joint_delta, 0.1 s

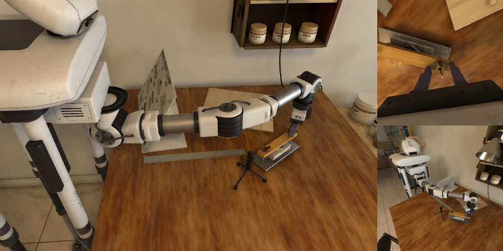R joints 10 96 -94 45 -83 92 -119, 913 151 892, -1 0 -100, 44 90 0, 45. Torso joints 584. Base. Camera 444 -659 1616, 4 76 -65, 100 -5 0

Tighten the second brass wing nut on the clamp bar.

R501500500502500499504465 B500500500
